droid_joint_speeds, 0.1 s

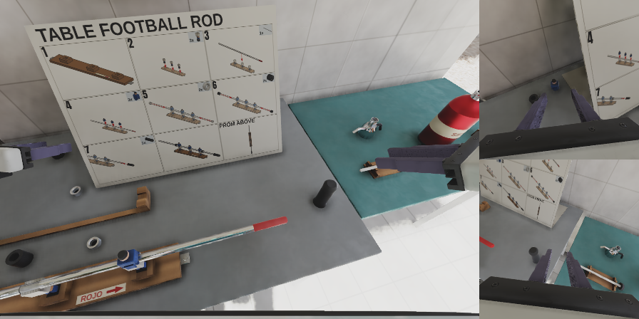R joints -11 49 29 127 -103 80 -17, 432 -332 988, 58 40 -71, 57 -82 0, 38. L joints -13 60 16 98 -113 44 -8, 532 520 913, 77 -6 -63, -7 -100 0, 62. Torso joints 389. Base. Head 0 52. Camera 145 0 1351, 62 0 -79, 0 -100 0

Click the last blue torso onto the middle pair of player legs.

[0.00, 0.00, 0.00, 0.00, 0.00, 0.00, 0.00, 0.70, 0.93, -0.14, -0.78, -0.75, 0.23, -0.22, -0.53, 0.49, 0.000, 0.000, 0.000, 0.00, 0.00, 0.00]
